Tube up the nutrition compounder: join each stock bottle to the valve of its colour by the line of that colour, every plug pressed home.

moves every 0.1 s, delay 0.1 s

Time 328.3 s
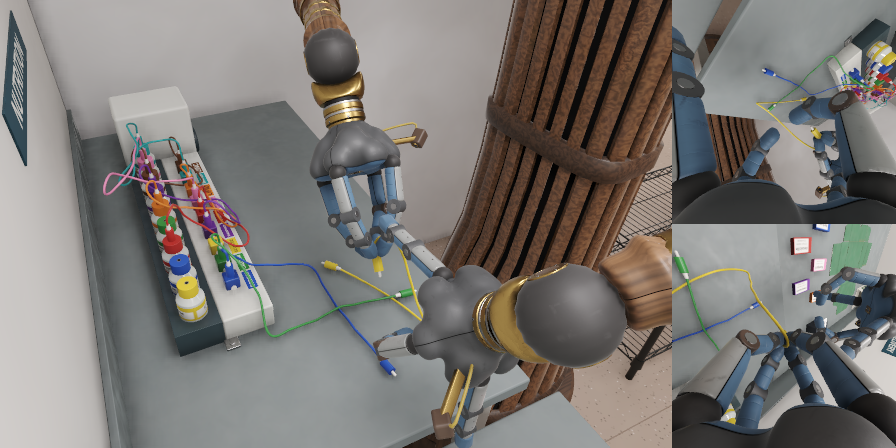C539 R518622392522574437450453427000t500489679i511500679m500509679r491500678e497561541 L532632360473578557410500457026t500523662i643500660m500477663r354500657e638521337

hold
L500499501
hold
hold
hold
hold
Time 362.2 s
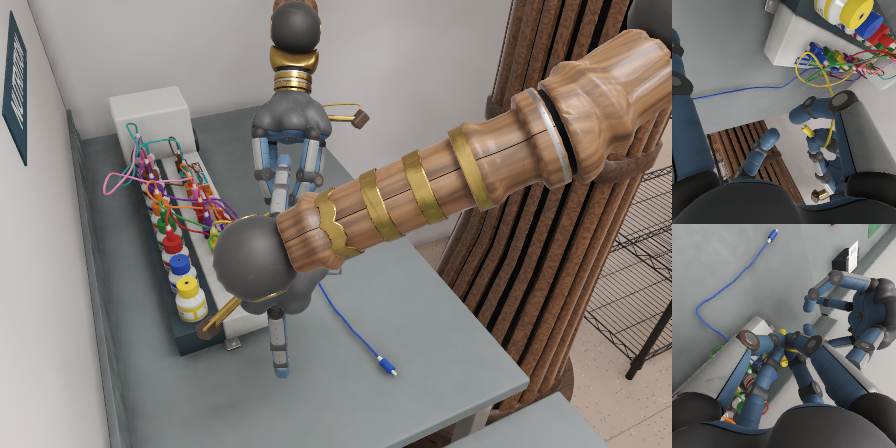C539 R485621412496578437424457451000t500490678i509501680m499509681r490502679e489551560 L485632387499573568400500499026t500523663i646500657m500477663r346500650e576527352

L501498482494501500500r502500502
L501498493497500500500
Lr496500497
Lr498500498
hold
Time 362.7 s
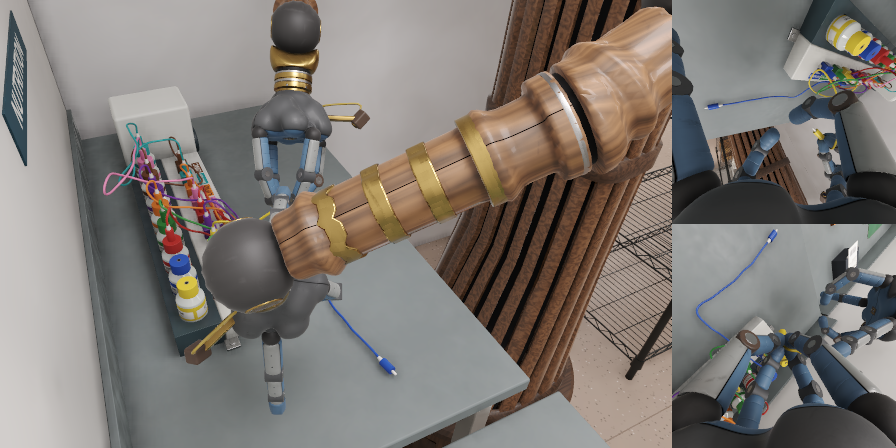C539 R485621412496578437424457451000t500490678i509501680m499509681r490502679e489551560 L485632376499579562400500499026t500523663i646500657m500477663r355500659e576524349

hold
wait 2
R500500502 L501499502
L501499503
hold
hold
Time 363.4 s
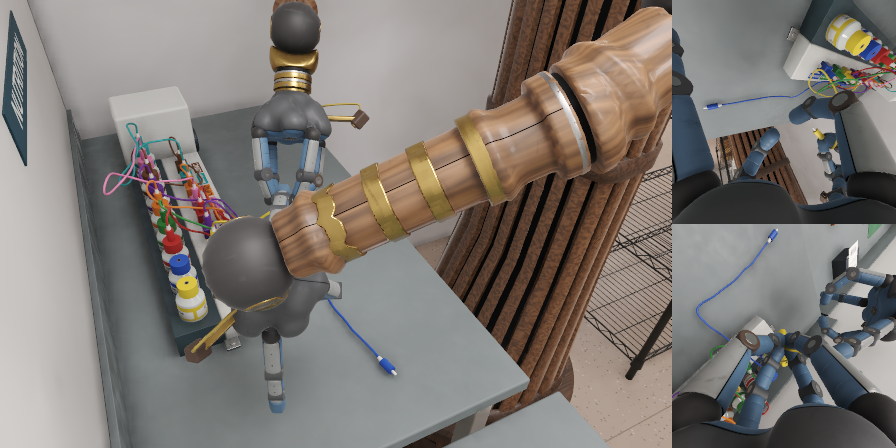C539 R485621412496578437424457451000t500490678i509501680m499509681r490502679e489551560 L485632377499579562400500499026t500523663i646500657m500477663r354500658e576524349

hold
L503494494496497500500
L506488485492493499500
R499498500501499501500 L511479473487488498500
R496497498503499501500 L515473464482483497500
R485496493508497501500e482489476 L517468456478480496500
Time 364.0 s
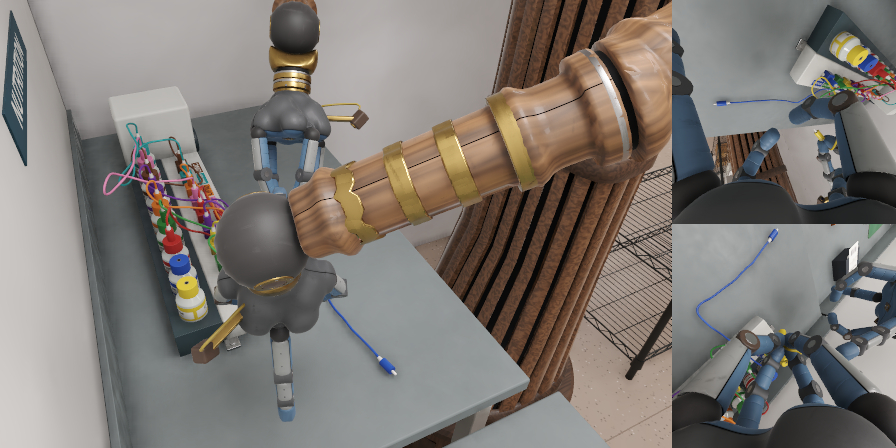C539 R485621412496578437425457451000t500490678i509501680m499509681r490502679e488551560 L487627370495586552401501489026t500523663i646500657m500477663r354500658e583517342

R473494488513495502500 L517467455478479494500
R464492484516494503500e468476448 L514470459480481493500
R459493481518493503500e478482441 L510476466484484493500
R459494481520492503500e487485435 L509480472486486493500
R462498482519492504500e488480434 L508483478489489494500
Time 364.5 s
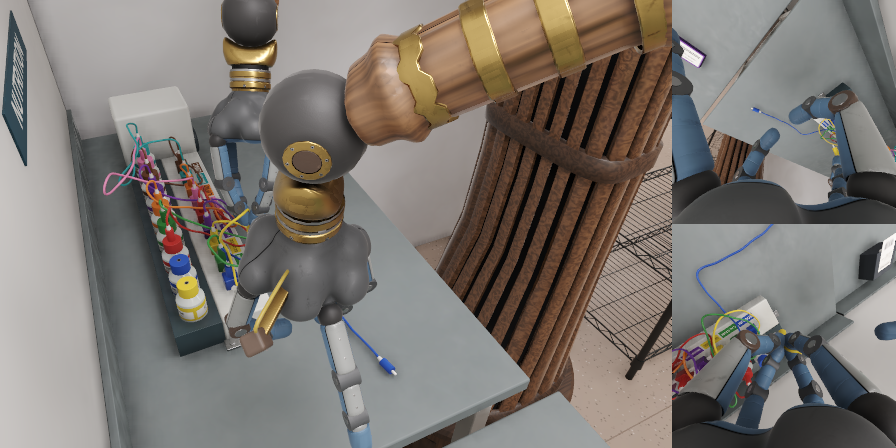C539 R469619406498591458432468434000t500490678i509501680m500509680r490502679e476542539 L495612346493599514411500454026t500523663i646500657m500477663r354500658e590488329

R463504482517493504500e488472434 L506487485493493495500
R464508482516494503500e493469433 L505491491495495496500
R469510485512496503500e500474440 L503494496497497498500
R476513489508497503500
R485511496 L501498502
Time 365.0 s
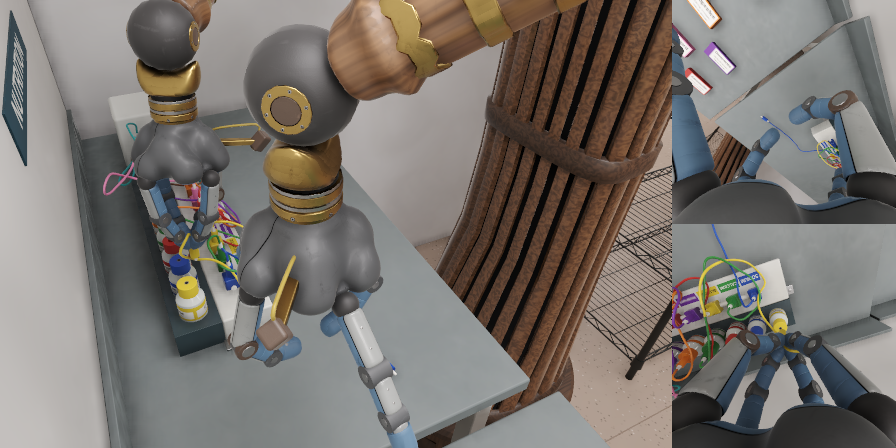C539 R450622396498599488442488419000t500490678i509502680m500509680r490502679e472529505 L498607337500600500419500442026t500523663i646500657m500477663r354500658e586479329

R495506501
hold
R501500503
R501500502
hold
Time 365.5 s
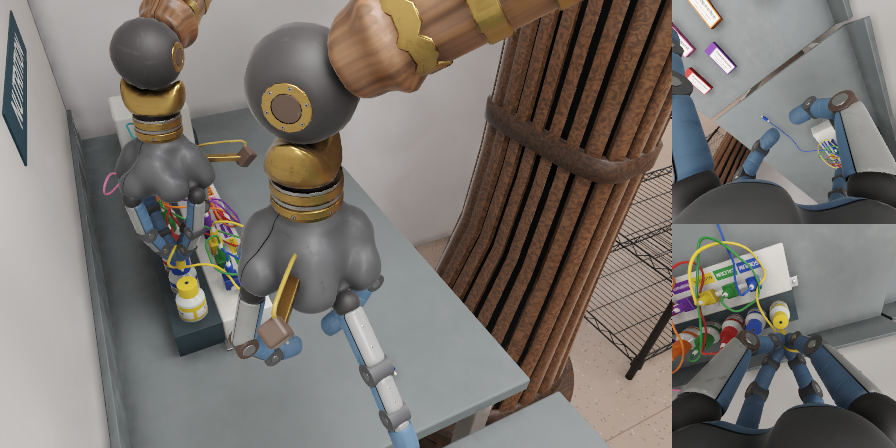C539 R445626394496599491443490418000t500490678i509502680m500509680r490502679e474527500 L498606337500600500418500442026t500523663i646500657m500477663r354500658e586479329

hold
hold
hold
hold
R500498503
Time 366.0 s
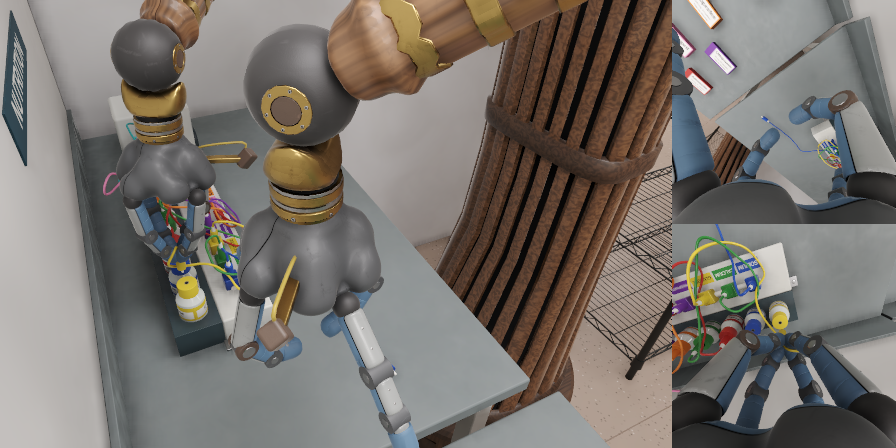C539 R446626394496599491443490418000t500490678i509502680m500509680r490502679e474528499 L498607337500600501419500442026t500523663i646500657m500477663r354500658e586479329

R500498504 L500499503
hold
hold
hold
R501502502 L505505507
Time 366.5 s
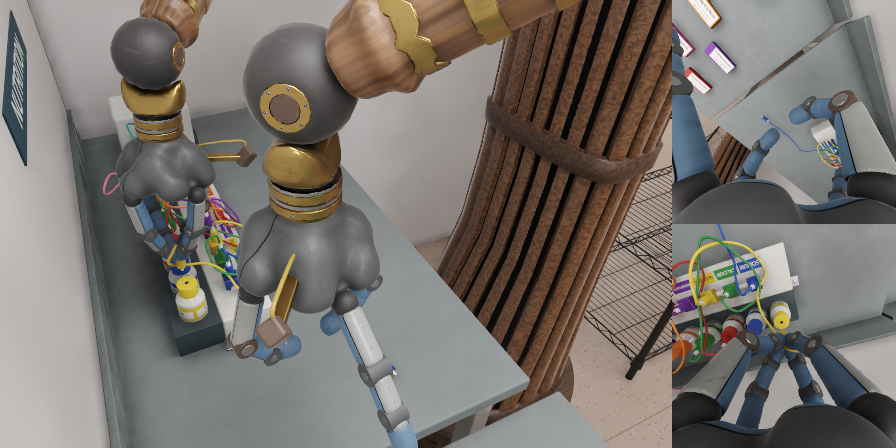C539 R445626395496599491443490418000t500490678i509502680m500509680r490502679e473528500 L498607337500600500418500442026t500523663i646500657m500477663r354500658e586479329

R501506502 L510514514
R501509502 L517528523499499500500e499522503
R500511502 L523539531
R500511502 L528548538500499500500
R501509502 L529552541500498500500
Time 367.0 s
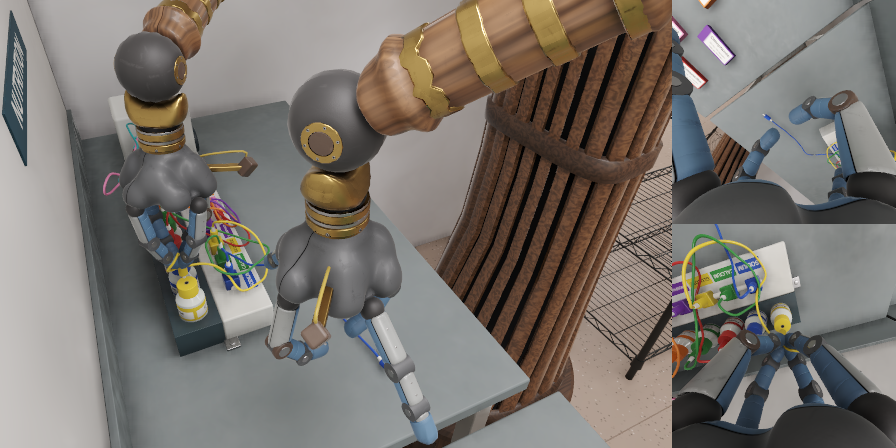C539 R445631395496599491443490418000t500490678i509502680m500509680r490502679e475529499 L506621348500600500419500441026t500523663i646500657m500477663r354500658e588485329

R501507502 L530554543
R501506502 L530553543500499500500
R501506503 L529549540
R501507503 L525544535499499500500
L518532525e509534511
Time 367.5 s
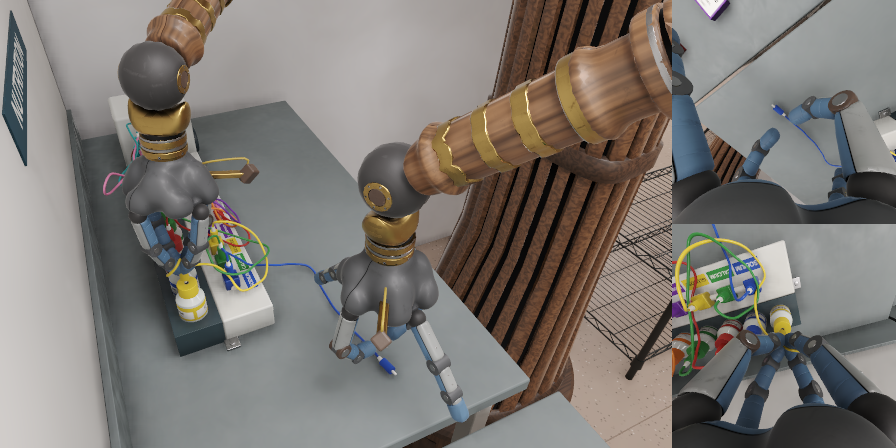C539 R445633395496599490443489418000t500490678i509502680m500509680r490502679e476530498 L522650369500600500421500439026t500523663i646500657m500477663r354500658e589505334

R500507502 L511520516500499500500e515531509
L505508507e512518505
hold
L500499501
hold
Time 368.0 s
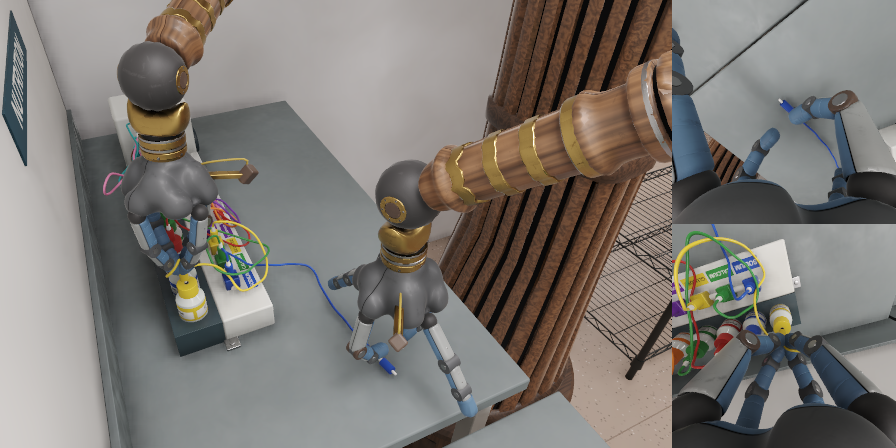C539 R445633394495599490443489418000t500490678i508502680m500509680r490503679e477530497 L526658375500600500421500438026t500523663i646500657m500477663r354500658e594517338

hold
hold
hold
hold
L500499500
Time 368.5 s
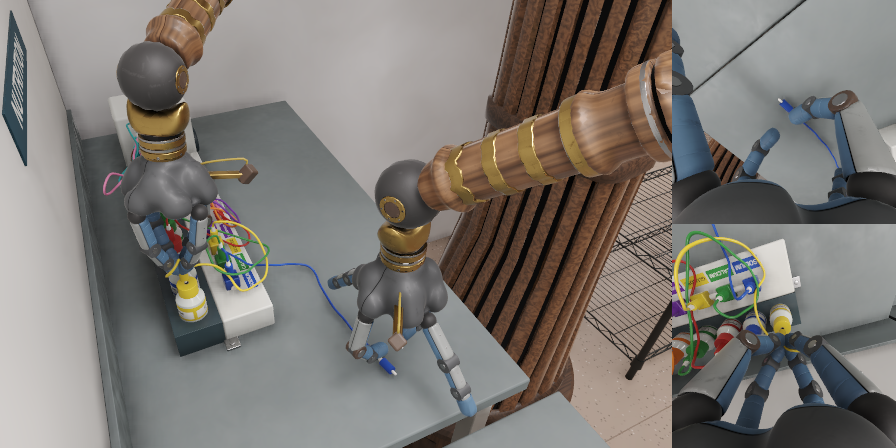C539 R445633395496599490443489418000t500490678i509502680m500509680r490503679e477530497 L526658375500600500421500438026t500523663i646500657m500477663r354500658e594517338

L499500500
L499500500
hold
hold
R502505503 L500504501500502500500e501506503
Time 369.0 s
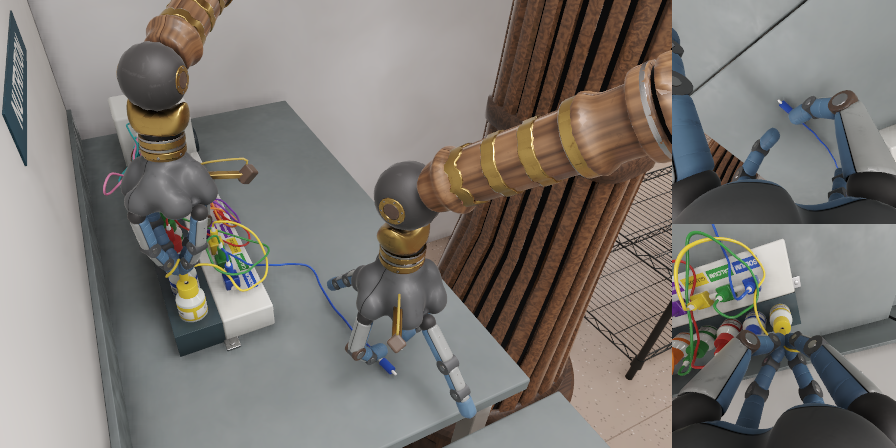C539 R445633395496599490443489418000t500490678i509502680m500509680r490503679e476530497 L526658375500600500421500438026t500523663i646500657m500477663r354500658e594517338

R502503503 L500511501500505500500e503514506
R502500503 L500520501500508500500e508526512
R501498503 L500525501499510501500e510531516
L501526501499508501500e504526516
R502500502 L501522501500505500500
